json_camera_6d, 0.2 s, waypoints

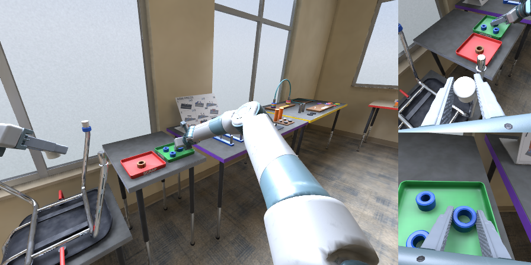R -121 92 1031, -37 32 87, 88 -16 44, 42. L -435 50 511, 16 31 94, 98 7 -19, 36. Base. Camera 478, 0 -93 -36
{"right": {"position": [-0.121, 0.092, 1.031], "rotation": [-0.281, -0.935, 0.218, 0.885, -0.164, 0.437], "gripper": 0.042}, "left": {"position": [-0.435, 0.050, 0.511], "rotation": [0.125, -0.948, 0.292, 0.980, 0.072, -0.187], "gripper": 0.036}, "base": [0.000, 0.000, 0.000]}

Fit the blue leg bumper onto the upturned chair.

{"right": {"position": [-0.121, 0.076, 1.024], "rotation": [-0.281, -0.934, 0.219, 0.885, -0.164, 0.436], "gripper": 0.032}, "left": {"position": [-0.435, 0.050, 0.511], "rotation": [0.125, -0.948, 0.292, 0.980, 0.072, -0.187], "gripper": 0.000}, "base": [0.000, 0.000, 0.000]}
